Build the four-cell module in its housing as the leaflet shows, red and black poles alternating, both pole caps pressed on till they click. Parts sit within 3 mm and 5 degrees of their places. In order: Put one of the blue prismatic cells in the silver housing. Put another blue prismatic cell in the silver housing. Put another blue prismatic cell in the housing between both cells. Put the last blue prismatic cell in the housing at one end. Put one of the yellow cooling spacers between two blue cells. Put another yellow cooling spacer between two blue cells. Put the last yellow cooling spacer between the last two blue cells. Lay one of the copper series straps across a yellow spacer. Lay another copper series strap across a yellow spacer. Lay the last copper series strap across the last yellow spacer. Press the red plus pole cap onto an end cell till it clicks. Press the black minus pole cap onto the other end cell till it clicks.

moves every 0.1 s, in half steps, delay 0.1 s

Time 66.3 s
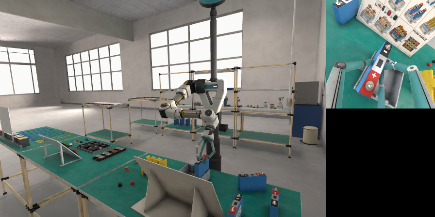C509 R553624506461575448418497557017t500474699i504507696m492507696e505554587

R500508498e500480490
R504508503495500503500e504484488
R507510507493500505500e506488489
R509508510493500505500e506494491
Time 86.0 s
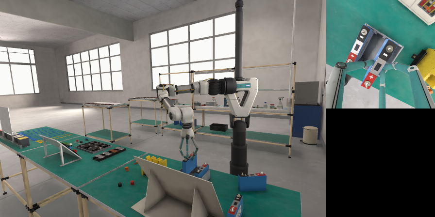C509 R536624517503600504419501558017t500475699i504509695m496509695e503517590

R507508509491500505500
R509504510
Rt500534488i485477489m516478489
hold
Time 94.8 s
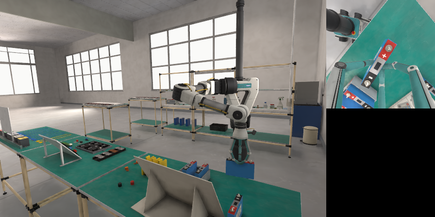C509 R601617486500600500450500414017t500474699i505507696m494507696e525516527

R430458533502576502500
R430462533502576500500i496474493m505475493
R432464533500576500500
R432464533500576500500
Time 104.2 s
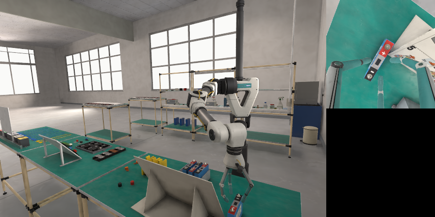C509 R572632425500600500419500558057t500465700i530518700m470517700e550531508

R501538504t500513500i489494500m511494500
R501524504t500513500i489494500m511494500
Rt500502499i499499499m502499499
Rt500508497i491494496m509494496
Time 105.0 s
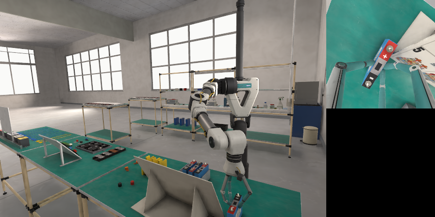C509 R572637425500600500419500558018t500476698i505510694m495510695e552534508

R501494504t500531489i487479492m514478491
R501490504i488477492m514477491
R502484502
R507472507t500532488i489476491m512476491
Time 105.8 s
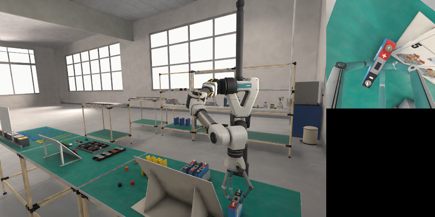C509 R576628431500600499419500558017t500475699i506508695m495508695e546528510

R514408628t500534488i492476492m508476492e399436571
R489412642e393440588
R468420649i494476492m507475492e395452600
R452430648e399460611
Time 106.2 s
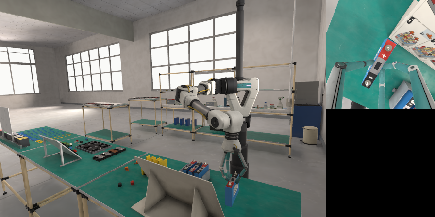C509 R575617450499600499419500558017t500474699i506508696m495508696e529518523

R439436648i495476493m505475493e403466624
R432442645
R426446644t500535487i496475493m504475493
R420450641
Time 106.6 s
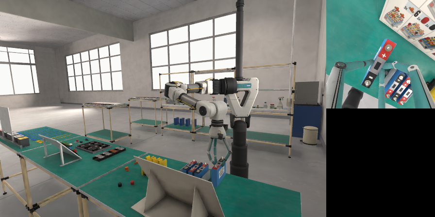C509 R564608473500600499419501558017t500474699i506507696m494507696e514513544

R416456640
R412460640
R408466639502502500500
R405472637
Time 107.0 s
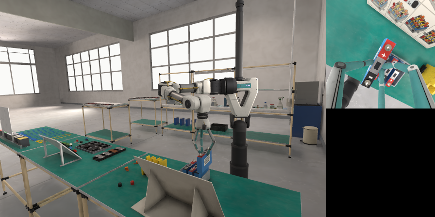C509 R550603495500600499419500559017t500473699i506507696m494507696e505513571

R403480634
R406498629
R409518621
R428542596
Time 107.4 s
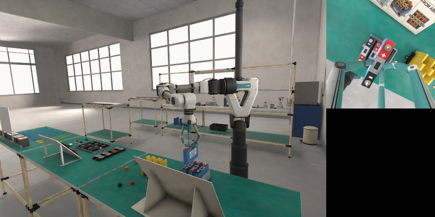C509 R534603516500600499419500559017t500473699i506507696m494507696e503516599

R456562562
R481570529
R496568510
R502550502
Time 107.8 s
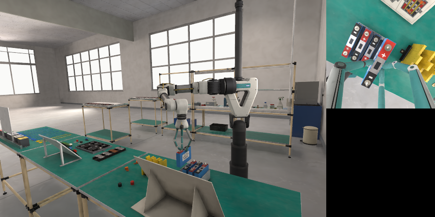C509 R528614523500600500419500559017t500473699i506507696m494507696e504516606

R504528503
Rt500537486i497477493m503476493
R504496503
hold
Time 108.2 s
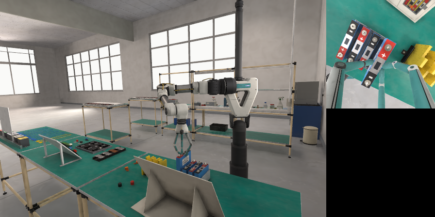C509 R528618523500600500419500559017t500473699i506507696m494507696e504516604

hold
R506492501505502497500
R508494501507504495500
R508498499507504495500
R506502501
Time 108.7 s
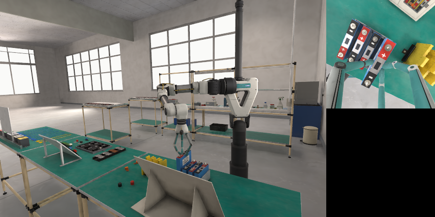C509 R528619524502600503420500560017t500473699i506507696m494507696e504516602

R504506501
R502508502
R502508500
R500508498
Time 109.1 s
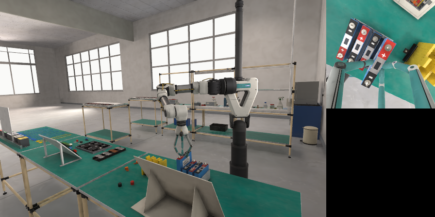C509 R528621523502600503421500561017t500473699i506507696m494507696e503516601

R500506498
R500506498
R504506503495500503500
R509508508491500505500
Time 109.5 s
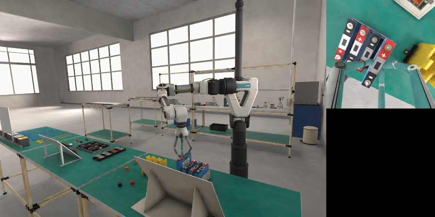C509 R528623523502600503421499561017t500473699i506507696m494507696e503516599

hold
hold
hold
R504494503
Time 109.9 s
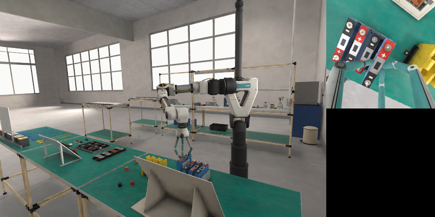C509 R528625523500600500421500561017t500473699i506507696m494507696e503516601

hold
Rt500538485i497477494m503476494
hold
R504496503
R504514501
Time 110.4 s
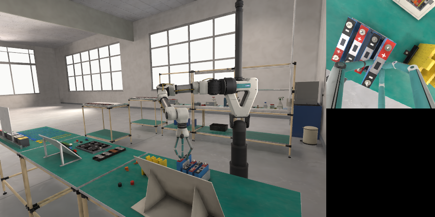C509 R528625524500600500421500561017t500473699i506507696m494507696e503516601

R504536501
R504550501
R504558503t500529490i494488496m506487496
R504540501t500510498i499494499m501494499
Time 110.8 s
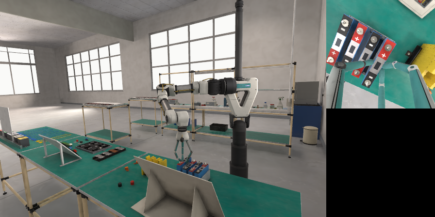C509 R528633523500600500421500561017t500474699i506507696m494507696e503517597

R506520503t500499500i501500500m499500500
Rt500498500
Rt500498500i502500500m498500500
Rt500497500i503500500m497500500
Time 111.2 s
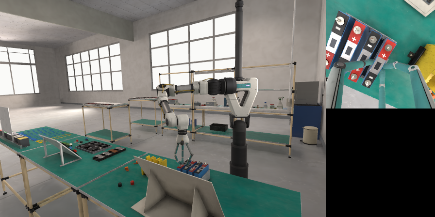C509 R528635523500600500421500561021t500472699i507509696m494509696e503517596

Rt500495500i505501500m495501500
Rt500494500i505500500m495500500
Rt500493500
Rt500493501i501500500
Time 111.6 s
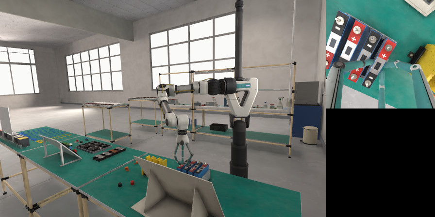C509 R528636524500600500421500561027t500471698i512510696m488510696e503517596

Rt500492501i499500500m501500500
R506496499
R508496499t500491501
hold
Rt500490502
Rt500489502
Rt500488502
Rt500488502
Rt500487502
R508484499
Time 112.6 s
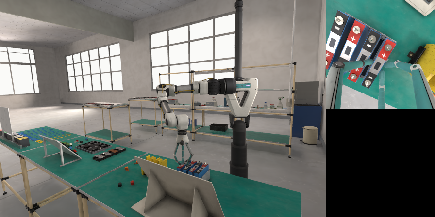C509 R528636524500600500421500561026t500471698i511510696m489510696e503517596

R508464499t500487502
R509434497500498500500t500487502
R511406498t500488501
R506402501500496500500t500495500i501500500m499500500
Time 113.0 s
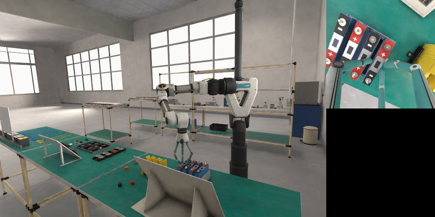C509 R529630523500600500420500560034t500459700i511510696m489510696e503516599

R503412505t500508499i509503502m491503502
R499438504t500511500i511504503m489504503
R502464502t500511500i510503503m490503503
Rt500507499m494501501e504512515
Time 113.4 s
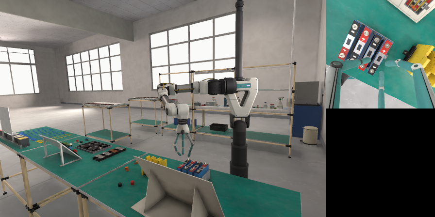C509 R529617523500600499419501559041t500467700i520513698m480513699e504515604

Rt500504499e502514512
R502496502t500502500i501501500
hold
hold
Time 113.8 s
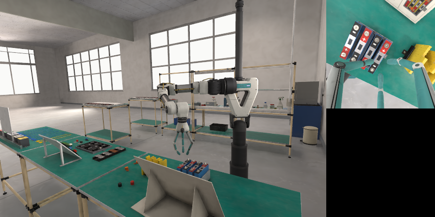C509 R529616523500600500419500559042t500472699i523514699m476513699e504516604

Ri501500500
B497496500
B493488499
B487477499
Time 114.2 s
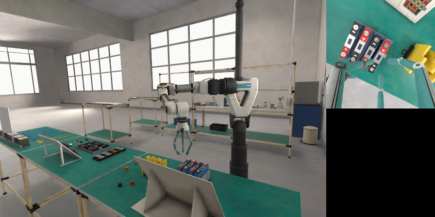C509 R528615524500600500419500559042t500472700i524514699m476513699e502516606

B482468499
B476459498
B472452498
B469446498
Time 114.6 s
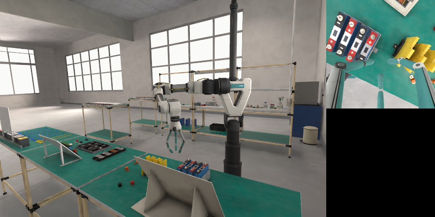C509 R512616536500600500420500560042t500472700i524514699m476513699e488515618

B467443497
B465441497
B464439497
B464439497
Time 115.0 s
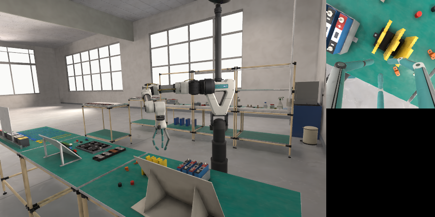C509 R488616553500600500420500560042t500472700i524514699m476513699e465516635

B466441497
B468445497
B471449498
B474455498
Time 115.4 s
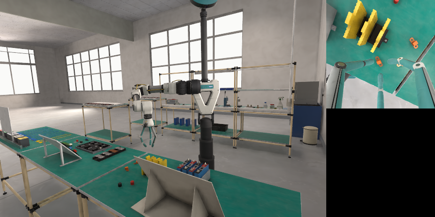C509 R466616570500600500421501561042t500472700i524514699m476513699e444516652

B478463498
B483471498
B489480499
B495490500
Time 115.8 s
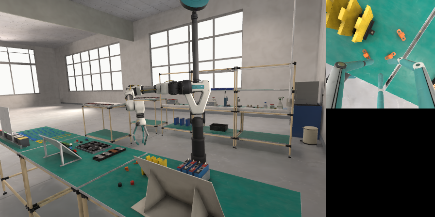C509 R454616580500600499421501561042t500472700i524514699m476513699e432516661

hold
hold
hold
hold
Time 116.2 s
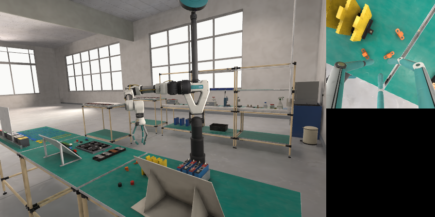C509 R455615579500600500421500561042t500472700i524514699m476513699e431516661

hold
R510498487491500505500t500501500i499500500
R527494472480500513500t500505500i496498500m504498500
R548492455466500523500t500505500
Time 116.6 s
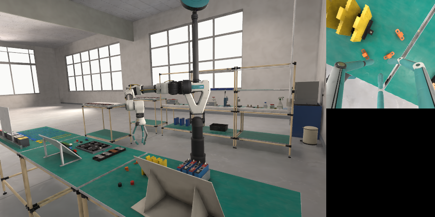C509 R455616578498600496421501561040t500474700i523513699m477513699e431516661

R559490449452500531500t500501500i500499500m500500501
R566492442443498537500t500506498i492495498m507496498
R571494439437498540500t500501500i498499500m501499500
R579494428436498542500t500504499i495498499m505497498
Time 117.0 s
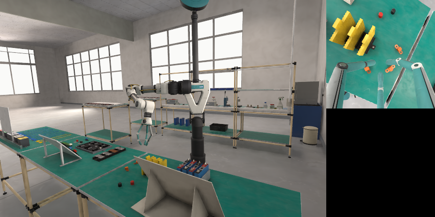C509 R463615567479593469420502561027t500480698i517509698m483510698e430516657

R585494413439498539500t500498501i503502501m498501501
R597494390457498529500i502501501e511530293
R602496373e532528276
R600502368499500506500
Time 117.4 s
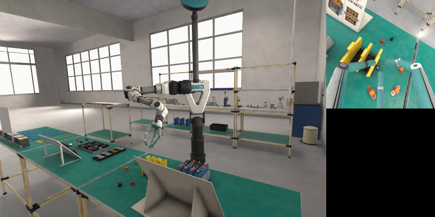C509 R478613547464576446419504559031t500478699i519511700m481511699e431520627

R593508377517500497500
R574520405519500495500
R553528436513500494500
R530526466
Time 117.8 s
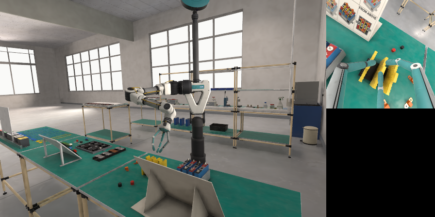C509 R489617533465581453419500559031t500478699i519511700m481511699e440522602

hold
R506504499
R504498501500500500500
hold
